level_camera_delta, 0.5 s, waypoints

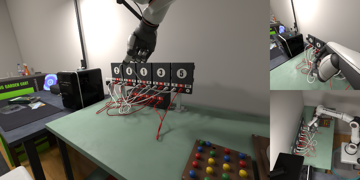R -47 56 587, -51 86 8, 14 -1 99, 0, tips 25 55 155, 26 74 157, 9 64 89, -15 61 79, -31 59 72. Base. Camera 1097, -2 28 96, 100 6 0

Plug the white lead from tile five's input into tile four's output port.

R501481498501496502500t500507497i501493496m500500500r500500500l501500500 B500500500
